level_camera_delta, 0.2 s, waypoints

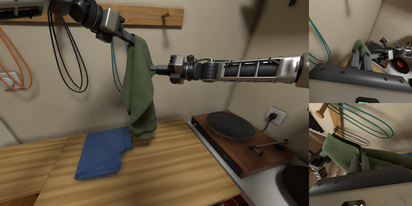R -3 106 477, -93 4 37, 25 79 56, 9. L -79 1 465, 64 43 64, 71 0 -70, 9. Base. Head -14 29. Camera 1341, 0 48 88, 100 0 0

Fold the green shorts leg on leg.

R502496498502500499496 L500499498500500500496
